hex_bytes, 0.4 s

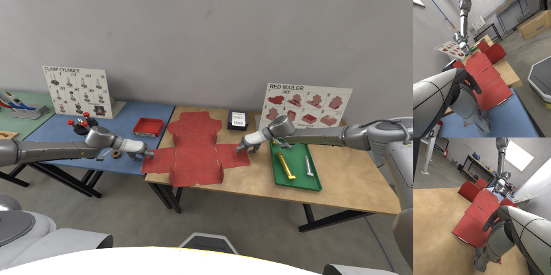R 206 654 437, -17 98 -2, -98 -17 -8, 26, tips 15 22 122, 17 80 124, 7 47 80, -11 43 71. L -316 655 395, 18 98 1, -98 18 -8, 26, tips 15 -22 123, 17 -80 123, 7 -47 80, -11 -44 71. Base. Head 6 50. Camera 670, 0 77 64, 100 0 0

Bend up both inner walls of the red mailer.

7ED82387F800800800BC88008008008008008008008008008008008008027DF880800800800BC9800800800800800800800800800800800800800800800800800
